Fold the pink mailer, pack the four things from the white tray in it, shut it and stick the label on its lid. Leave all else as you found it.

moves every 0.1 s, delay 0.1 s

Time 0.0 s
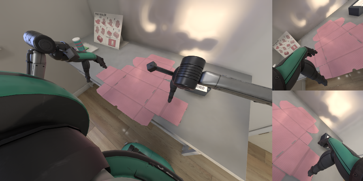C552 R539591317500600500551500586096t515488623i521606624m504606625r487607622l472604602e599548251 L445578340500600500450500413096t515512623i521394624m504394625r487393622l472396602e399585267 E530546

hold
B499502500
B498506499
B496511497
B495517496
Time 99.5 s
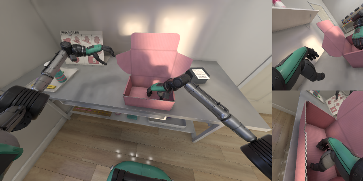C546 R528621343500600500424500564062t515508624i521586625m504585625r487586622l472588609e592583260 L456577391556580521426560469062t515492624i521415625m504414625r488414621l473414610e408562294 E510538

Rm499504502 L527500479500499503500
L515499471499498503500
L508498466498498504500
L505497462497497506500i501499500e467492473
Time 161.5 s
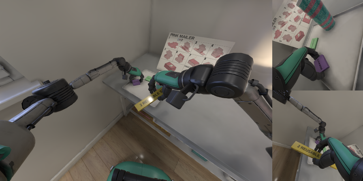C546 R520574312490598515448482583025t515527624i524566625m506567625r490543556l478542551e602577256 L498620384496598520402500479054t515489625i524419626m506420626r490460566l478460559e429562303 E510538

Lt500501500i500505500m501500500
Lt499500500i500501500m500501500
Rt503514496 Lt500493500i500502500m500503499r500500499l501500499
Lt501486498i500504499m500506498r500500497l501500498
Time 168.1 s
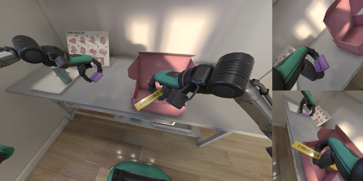C546 R520573312490598515448482583025t515526624i524566625m506566625r490543556l478542551e602577256 L448572341509599515447517417049t515487624i523422625m506423625r490457556l478458551e373534251 E510538

R513516540497525507500
R516521549496531509500
R516521549497532509500
R515524546497530508500
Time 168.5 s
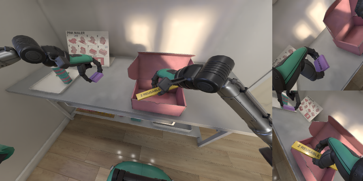C546 R524579325486598515474482595025t515526624i524566625m506566625r490543556l478542551e599580256 L448572341509599515447517417049t515487624i523422625m506423625r490457556l478458551e373534251 E510538

R514528542497527507500
R511536533498521505500 Lt502485498i500508499
R507544523499514503500
R504550514500508502500t500514496m500494497
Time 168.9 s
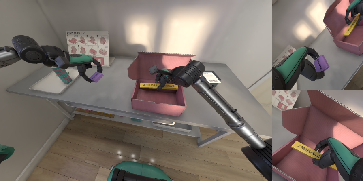C546 R530591342482597516513486598025t515526624i524566625m506566625r490543556l478542551e592585258 L448572341509599515447517417049t515487624i524422625m506423625r490457556l478458551e373534251 E510538

R502551508e500512485
R501546503
R501538502
R500529501
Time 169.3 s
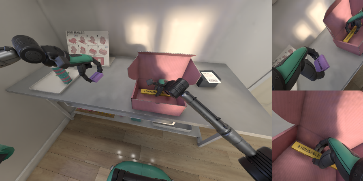C546 R531611345482597517520487597025t515527624i524566625m506566624r490543556l478542551e590590253 L448572341509599514447517417049t516487624i524422625m507423625r490457556l478458551e373534251 E510538

R499522501t501511497i499495499m500495498
R500512500t500504500i500498500m500498500
Rt500499500i500501500m500501500
Rt500498500i500501500m500501500 Lt500485498
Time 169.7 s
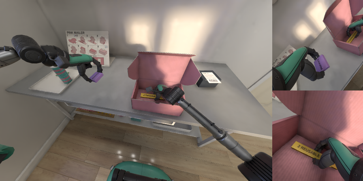C546 R531620346482597517519486597025t515527624i524567625m506567624r490543556l478542551e590592250 L448572341509599515447517417049t516487624i524422625m507423625r490457556l478458551e373534251 E510538

Rt500497500i500501500m500501500
Rt500496500i500502499m500502499
Rt499492501i500506500m500506500r500499501l500499501
Rt499490500i500507500m500507500r500499502
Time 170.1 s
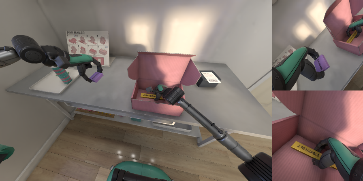C546 R531620346482597517520486597029t515525624i524569625m506569625r490543556l478542551e590592250 L448572341509599515447517417049t516487624i524422625m507423625r490457556l478458551e373534251 E510538

Rt499489501m500505501r500500505l501498505
Rt499489501r500499504l501499504
Rt499489501r500499507l501499506
Rt499489501
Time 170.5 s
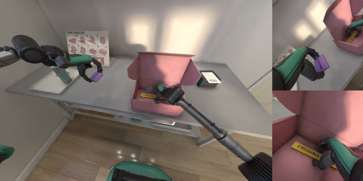C546 R531620346482597518520486597039t516522624i524576625m506576625r490542560l478540555e590592250 L448572341509599514447517417049t516487624i524422625m507423625r490457556l478458551e373534251 E510538

Rt499489500i499500500r500499504l500499504
Rt499489500r500500502
hold
R500500499t498490501 L503500499500501500500
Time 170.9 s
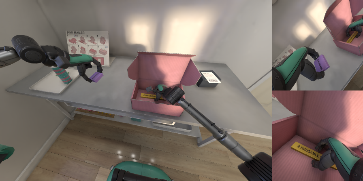C546 R531620346482597518520486597043t516518624i524576625m506576625r490540565l478539559e590592250 L448572341509599515447517417049t516487624i524422625m507423625r490457556l478458551e373534251 E510538

R500486498t498491501l501500500 L519502494500506502500
R500468498 L536505489501513503500
R501453498t500503500e504488513 L545507486501516504500
R502448495t501508500e505485514 L546507486501516504500
